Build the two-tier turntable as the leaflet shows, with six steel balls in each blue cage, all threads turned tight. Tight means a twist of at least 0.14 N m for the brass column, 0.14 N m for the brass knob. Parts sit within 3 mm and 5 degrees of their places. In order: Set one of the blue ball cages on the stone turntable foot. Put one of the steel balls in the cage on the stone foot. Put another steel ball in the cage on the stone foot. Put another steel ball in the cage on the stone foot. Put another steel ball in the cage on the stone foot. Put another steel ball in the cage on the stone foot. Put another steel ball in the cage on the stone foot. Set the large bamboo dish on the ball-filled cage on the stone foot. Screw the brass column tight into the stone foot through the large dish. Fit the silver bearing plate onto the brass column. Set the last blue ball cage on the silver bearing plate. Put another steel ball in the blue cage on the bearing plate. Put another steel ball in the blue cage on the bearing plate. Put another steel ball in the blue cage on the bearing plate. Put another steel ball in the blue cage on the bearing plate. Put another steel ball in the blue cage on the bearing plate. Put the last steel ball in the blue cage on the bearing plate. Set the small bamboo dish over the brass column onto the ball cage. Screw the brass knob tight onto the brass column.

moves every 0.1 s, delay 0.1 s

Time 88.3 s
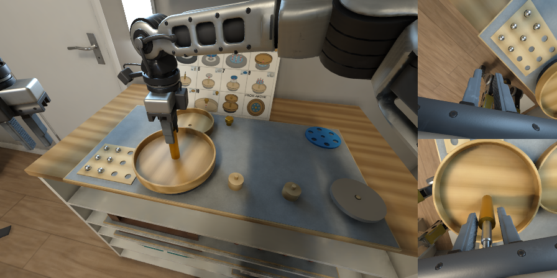C541 R479577335500600500507500600032e543513303 L412570320500600500594500535020e378522257

R500500500500477500500
R500501499500456499500
R501501500500446499500
R500500500500444500500
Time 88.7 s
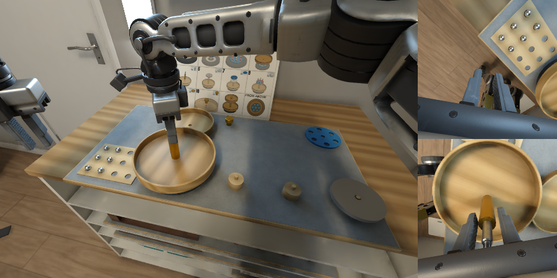C541 R479577334501600500447500585032e544515304 L412570320500600500594500535020e378522257

R500500500500444500500
R500500500500444500500
R500500500500443500500
R500500500500443500500
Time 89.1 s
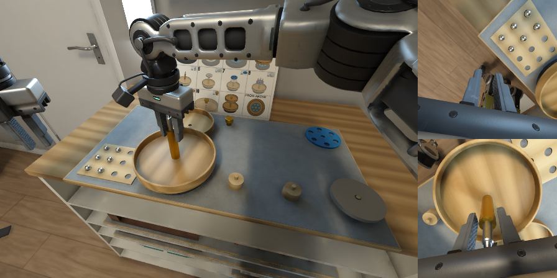C541 R479577334500600500404500528032e545518305 L412570320500600500594500535020e378522257

R500500500500444500500
R500500500500444500500
R500500500500444500500
R500500500500444500500
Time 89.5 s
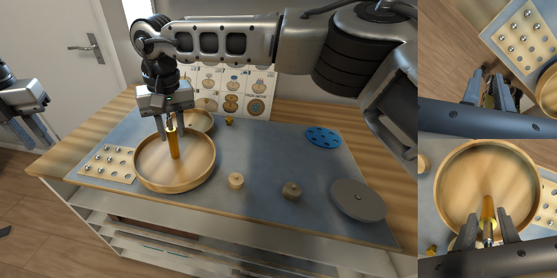C541 R479577334500600500420500440032e545520306 L412570320500600499594500535020e378522257

R500500500500444500500
R500500500500444499500
R500500500500444500500
R500500500500443500500
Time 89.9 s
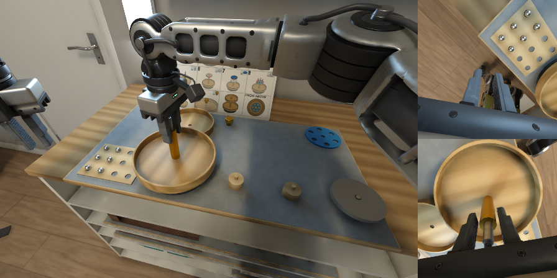C541 R479577334500600500490500401032e545522306 L412570320500600500594500535020e378522257

R500500500500443500500
R500500500500444500500
R500500500500444500500
R500500500500444500500
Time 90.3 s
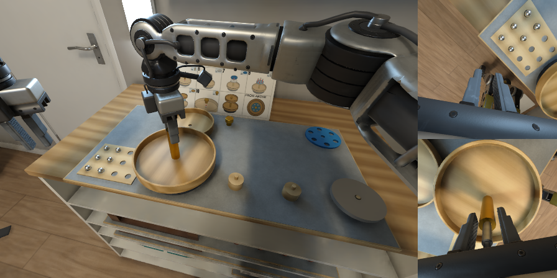C541 R479577334500600500558500419032e546524306 L412570320500600499594500535020e378522257

R500500500500444499500
R500500500500444499500
R499500499500443500500
R500500500500444500500
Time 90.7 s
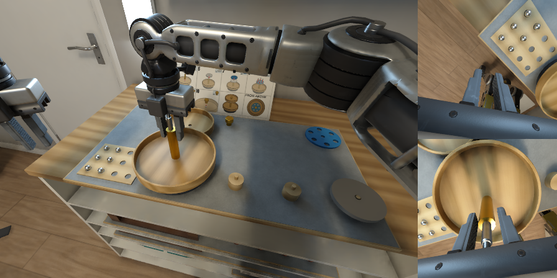C541 R479577334500600500599500488032e546526307 L412570320500600499594500535020e378522257

R500500500500444500500
R500500500500444500500
R500500500500444499500
R500500500500447499500
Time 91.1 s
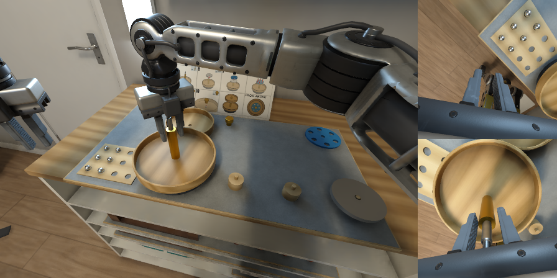C541 R479577334500600501576500565032e546527307 L412570320500600499594500535020e378522257

R500500500500466500500
hold
R500500500500498500500
R500500500500500500478
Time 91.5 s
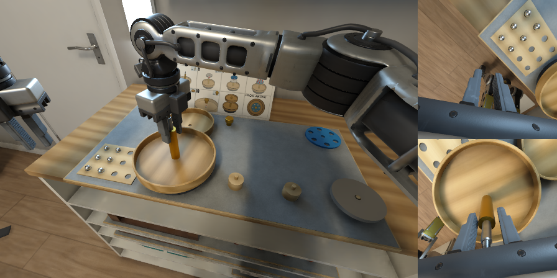C541 R479577334500600500553500585032e546527307 L412570320500600499594500535020e378522257

hold
hold
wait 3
R500500500500523500500
R500500500500546500500
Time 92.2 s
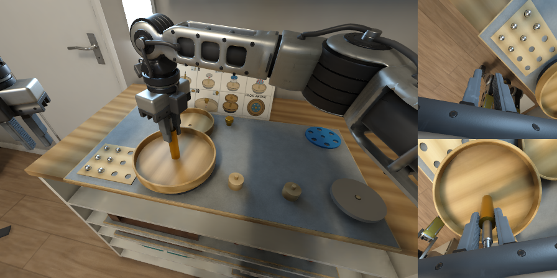C541 R479577334500600500556500583023e546527307 L412570320500600500594500535020e378522257

R500500500500556500500e500494499
R500500500500556500500
R500500501500556500500
R501500501500556500500
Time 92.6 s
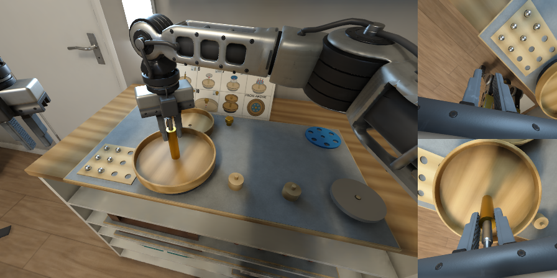C541 R479577334500600500600500507023e545525307 L412570320500600500594500535020e378522257

R501500501500557500500
R501500501500557500500
R501500501500556500500
R501500500500556500500
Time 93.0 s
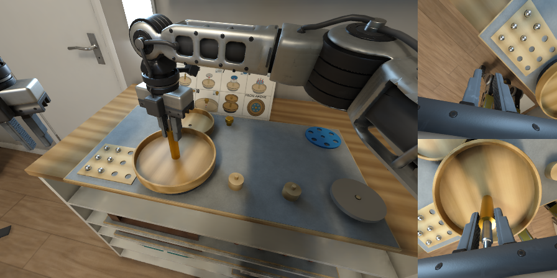C541 R479577334500600500579500439023e545524306 L412570320500600500594500535020e378522257

R501500500501557500500
R501500500501557500500
R501500500500556500500
R501500500500556500500
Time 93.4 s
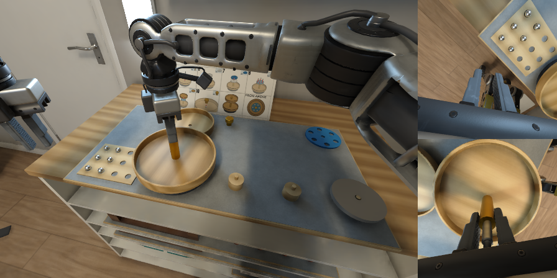C541 R479577334500600500508500400023e545523306 L412570320500600499594500535020e378522257

R501500500501557500500
R501500500501555500500
R500500500500542500500
R500500500500485500500
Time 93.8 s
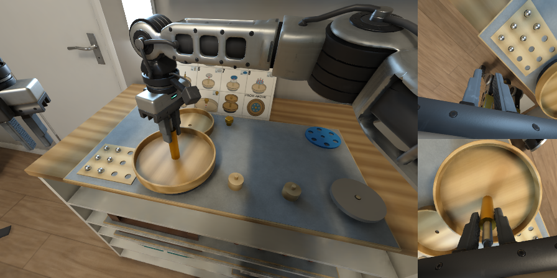C541 R479577334500600500431500427024e545522306 L412570320500600500594500535020e378522257

hold
hold
hold
hold
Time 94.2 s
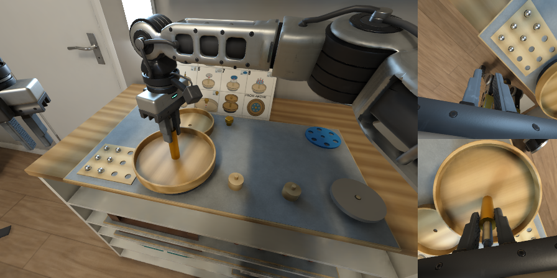C541 R479577334500600500453500412023e545522306 L412570320500600500594500535020e378522257

R500500500500509500500
R500500500500519500500
R500500500500524500500
R500500500500524500500
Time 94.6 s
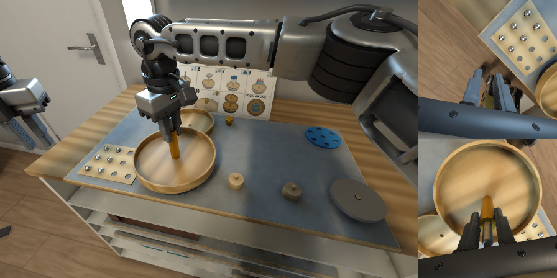C541 R479577334500600500435500424023e545522306 L412570320500600500594500535020e378522257

R500500500500524500500
R500500500500524500500
R500500501501525500500
R500500501501525500500
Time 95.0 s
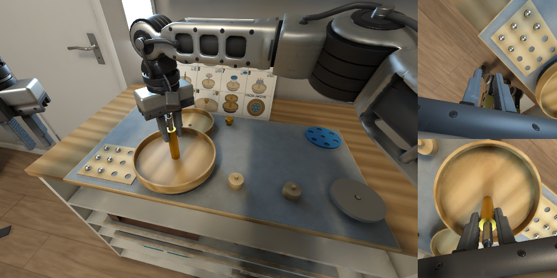C541 R479577334500600500411500454024e545521306 L412570320500600500594500535020e378522257

R500500500500524500500
R500500500500524500500
R500500500500525500500
R500500500500523500500
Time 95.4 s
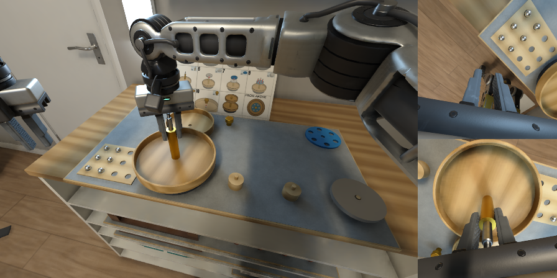C541 R479577334500600500401500487024e545520306 L412570320500600499594500535020e378522257

R500500500500515500500
hold
hold
R500500500500501500513
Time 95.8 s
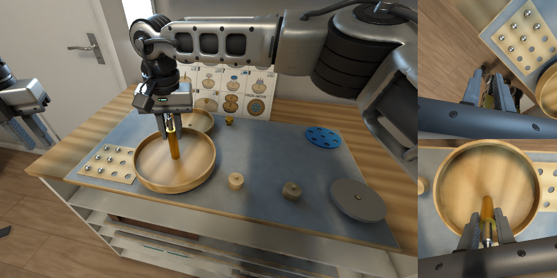C541 R479577334500600500400500496023e545520306 L412570320500600500594500535020e378522257

hold
hold
hold
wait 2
R500493500
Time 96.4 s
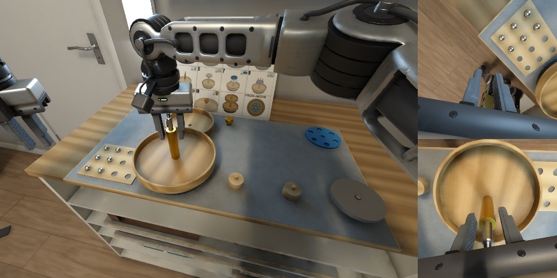C541 R479577334500600500400500496036e545520306 L412570320500600500594500535020e378522257

R500485500
R500475500
R500467500
R500463500
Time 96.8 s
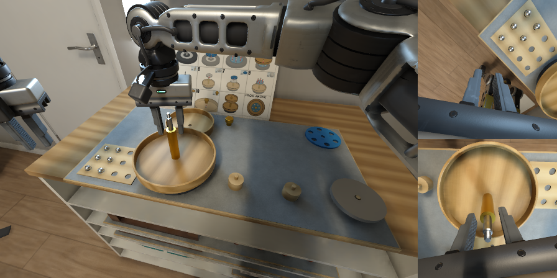C541 R479567334500600500400500496036e545516304 L412570320500600499594500535020e378522257

R502465499500498500504
R511474497500493500500
R523486494500487499509
R538499490500483499500
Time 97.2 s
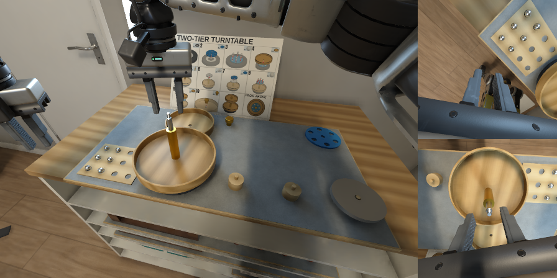C541 R482557333500600500401500490047e549510303 L412570320500600500594500535020e378522257

R547507487500482500507
R552511486499481500500
R553513486499481500507
R552513486499481500500e554507490
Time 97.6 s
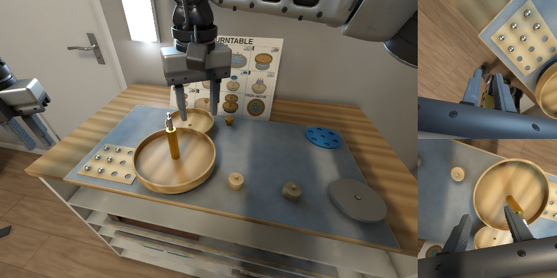C541 R505560327500600500408500460061e572512303 L412570320500600499594500535020e378522257

R552513485499481500508
R552512485500481499500
R552513485500481499507
R552512486499480500500
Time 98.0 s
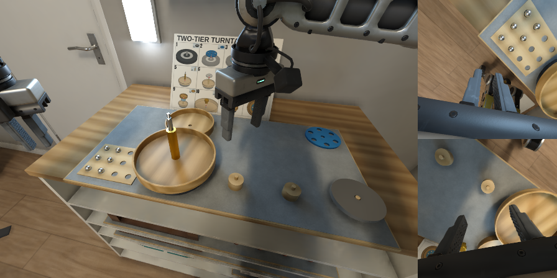C541 R524565322500600501421501438076e594517295 L412570320500600499594500535020e378523257

R552512486499481500507
R551512486500481499500
R551512486500481499507
R552512486499481500500
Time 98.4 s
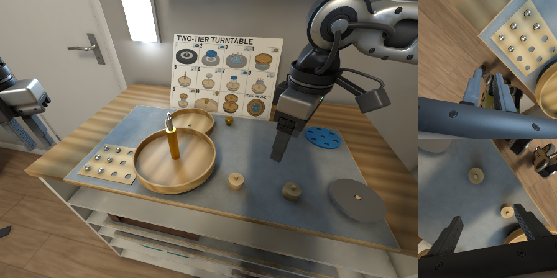C541 R546570315500600501442501419090e612524281 L412570320500600499594500535020e378523257

R552512486499481500507
R551512485500480499500
R550512486500480499507
R546517487500481500500
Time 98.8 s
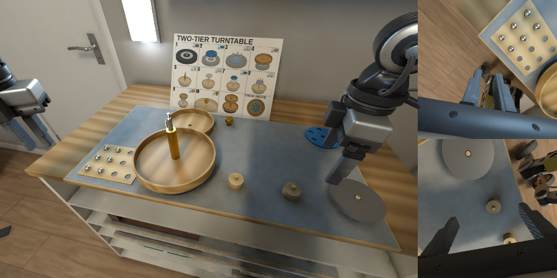C541 R568575309500600500467501405104e625531262 L412570320500600499594500535020e378523257

R538523490500481500506
R524531493500482499500
R512536497500484499500
R504531500500490500500
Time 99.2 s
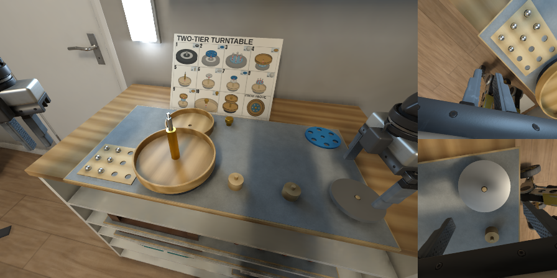C541 R582586305500600501494501400110e629535250 L412570320500600500594500535020e378523257

R501520500500496500500
R500510500
hold
hold
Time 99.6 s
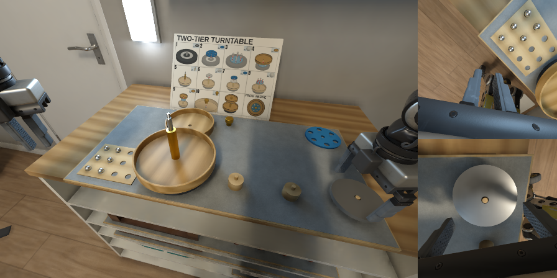C541 R583594305500600500500500400110e629536250 L412570320500600500594500535020e378523257

hold
R500500500500498500500
R500502499500495500500
R500504498499492500500
R500506497499490500500
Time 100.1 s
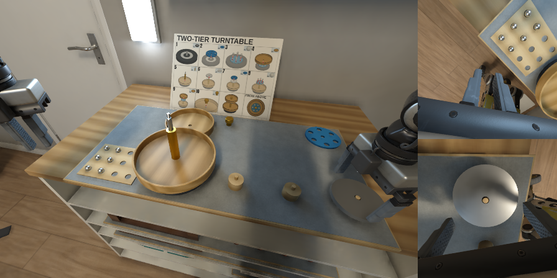C541 R583595305500600500505500400110e629536250 L412570320500600499594500535020e378523257

R499508498500491500500
R500510498500493500500
R501514499500496500500
R502516500
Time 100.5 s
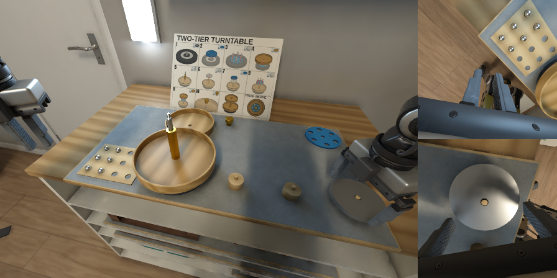C541 R583598304500600500517500401110e629537250 L412570320500600500594500535020e378522257

R505510501
R509503502
R511500502
R510500502
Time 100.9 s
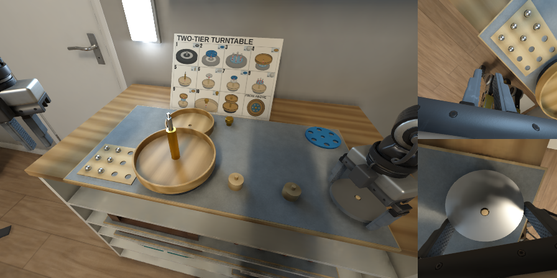C541 R585602305500600500517500401110e630537248 L412570320500600500594500535020e378522257

hold
hold
R500500500
R500500500500500500483
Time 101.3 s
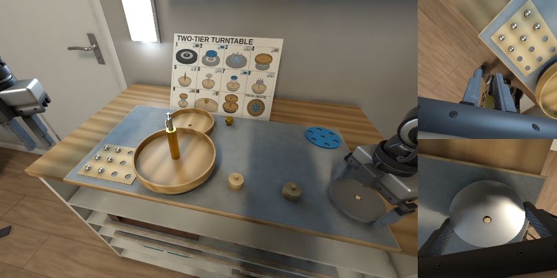C541 R587602305500600500517500402110e630537248 L412570320500600499594500535020e378523257

hold
hold
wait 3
R500493500
R500485500
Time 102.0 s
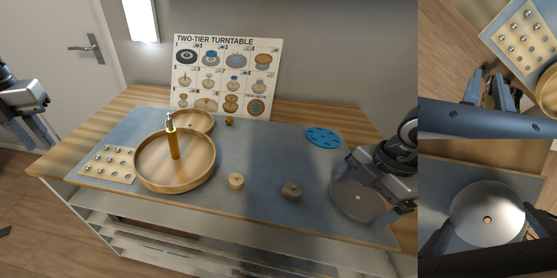C541 R587602305500600500517500402107e630537247 L412570320500600499594500535020e378523257

R496471502
R490459503
R478456506e496490519 Le500501500
R467460508e492486530
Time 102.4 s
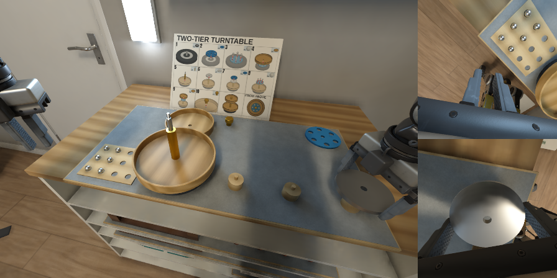C541 R584588306500600500517500401107e629535251 L412570320500600500594500535020e378523257

R459466511500500500500
R454472513
R451477513
R449480513
